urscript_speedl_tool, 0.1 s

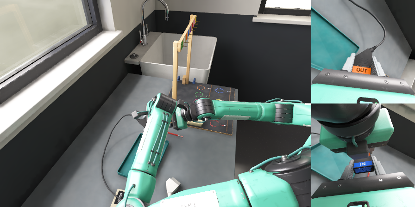R -11 638 643, -89 43 14, -9 -47 88, 50. L -67 653 645, -39 83 39, -8 -45 89, 46. Camera 1549, -2 64 77, 100 4 0

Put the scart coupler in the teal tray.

speedl(in_tool([0.000, 0.000, 0.000, 0.00, 0.00, 0.00]), a=5) # right
rq_move(163) # right
speedl(in_tool([0.038, 0.001, 0.030, 0.02, 0.02, 0.02]), a=5) # left
rq_move(172) # left
